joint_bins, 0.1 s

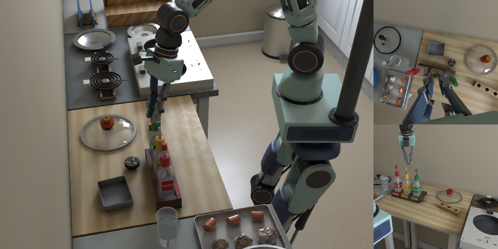R joints 14 16 40 109 -8 44 -11, 487 198 1132, 21 17 -96, 64 -77 0, 15. Torso joints 439. Base. Camera 378 1264 1972, 1 -77 -64, -100 -1 0

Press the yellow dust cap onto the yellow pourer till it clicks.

128 125 129 132 130 126 129 0 128 128 128 128
